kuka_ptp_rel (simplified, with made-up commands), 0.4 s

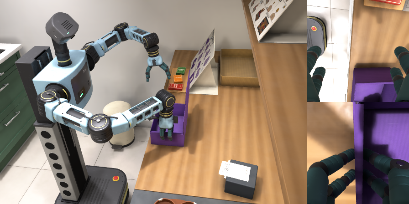R joints 81 25 -77 72 -101 96 135, 563 -129 918, 0 0 -100, -1 100 0, 3, tips 18 -8 130, 19 11 130, -19 11 131, -19 -8 130. L joints 111 63 -98 113 -82 90 55, 460 252 1023, 14 -2 -99, 99 9 14, 106, tips 19 61 131, 19 -61 131, -19 -61 131, -19 61 131. Torso joints 663. Base. Camera 736 -1126 1838, -18 80 -58, 98 18 -6

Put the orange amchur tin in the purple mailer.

R: PTP_REL {A1 -0.01, A2 0.04, A3 0.01, A4 0.07, A5 0.00, A6 0.01, A7 0.03}
R: GRIP(0.0)
L: PTP_REL {A1 -0.21, A2 0.34, A3 0.22, A4 -3.64, A5 2.31, A6 4.69, A7 -6.59}
L: GRIP(106.4)
